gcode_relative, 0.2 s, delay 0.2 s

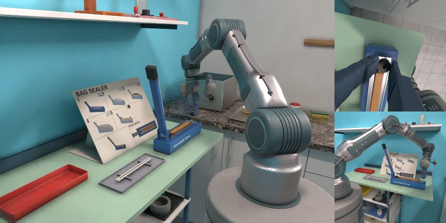R 667 135 109, -12 -14 -98, -59 -79 19, 24. Base. Camera -635 306 514, 96 -2 -30, -1 -100 4

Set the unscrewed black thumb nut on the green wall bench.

G91 G1 X18.1 Y-11.7 Z-21.6 A-0.2 B-0.2 C2.0 S18.8
